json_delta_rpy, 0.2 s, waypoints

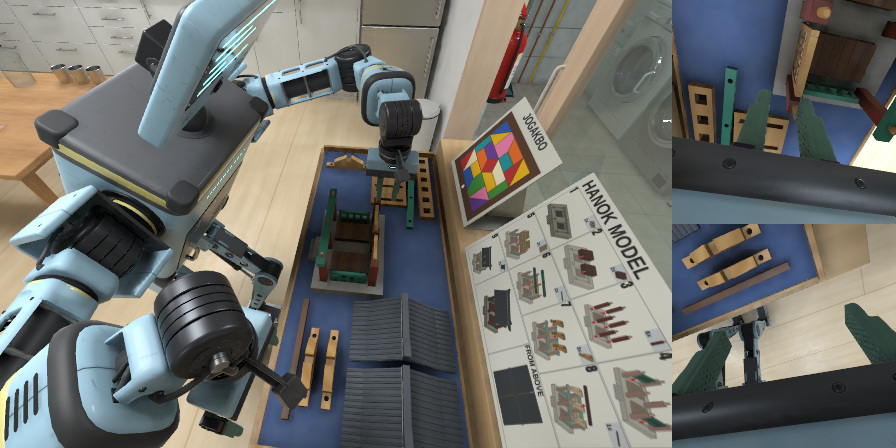R 402 -363 1030, 0 1 -100, -1 -100 -1, 110. L 520 124 969, 0 0 -100, -99 -11 0, 26. Base. Camera 549 -438 1506, -18 62 -76, 96 27 -1

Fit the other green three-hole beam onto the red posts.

{"right": {"position": {"x": 0.0, "y": 0.0, "z": 0.2}}, "left": {"position": {"x": 30.3, "y": 44.3, "z": -7.6}, "rotation": {"roll": 0.1, "pitch": -0.2, "yaw": -0.4}, "grip": 0.23}, "base": {"forward": 0.0, "left": -0.2, "turn_left": 0.0}}
